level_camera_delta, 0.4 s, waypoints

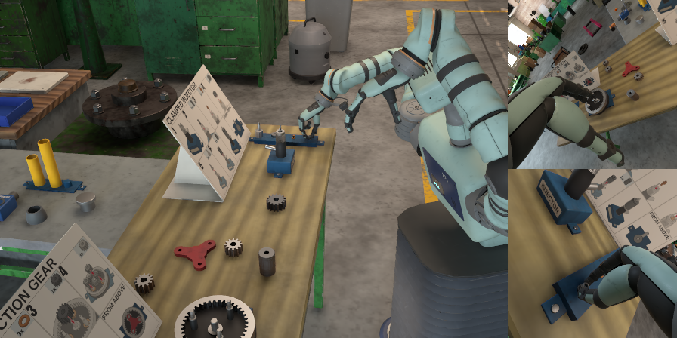R 138 851 1548, 0 100 0, -99 0 -16, 1, tips 13 30 104, 13 49 106, 5 37 58. L 209 487 927, 0 100 0, 99 0 16, 81, tips 13 10 103, 18 -89 104, 3 -90 105. Base. Camera 880, -3 53 85, 100 5 0

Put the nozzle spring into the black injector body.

R500499500500500500499t500504499i501496499m500500497 L500500500 B500500500
